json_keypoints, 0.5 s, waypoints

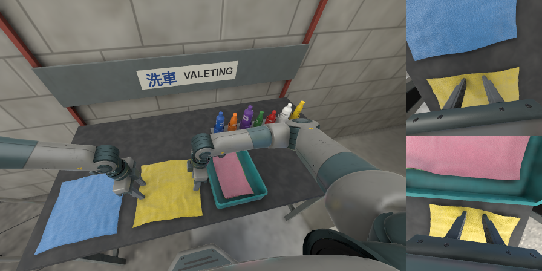R 447 -47 19, 1 13 -99, -100 6 0, 47. L 459 187 18, 0 -14 -99, 100 -5 1, 49. Base. Head -12 48. Camera 133 -16 685, 65 -14 -74, -21 -98 0
{"right": {"points": [445.7, -62.3, 138.0, 480.1, -48.5, 19.1, 413.7, -44.6, 18.9]}, "left": {"points": [459.4, 204.3, 137.0, 493.4, 185.3, 18.4, 424.8, 189.0, 18.0]}, "base": [0.0, 0.0, 0.000], "head": [-0.209, 0.837]}

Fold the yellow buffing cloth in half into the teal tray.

{"right": {"points": [446.1, -61.7, 134.1, 480.6, -48.0, 15.2, 414.2, -44.1, 15.0]}, "left": {"points": [460.5, 203.6, 133.5, 494.5, 184.6, 14.9, 425.9, 188.2, 14.5]}, "base": [0.1, 0.5, 0.000]}
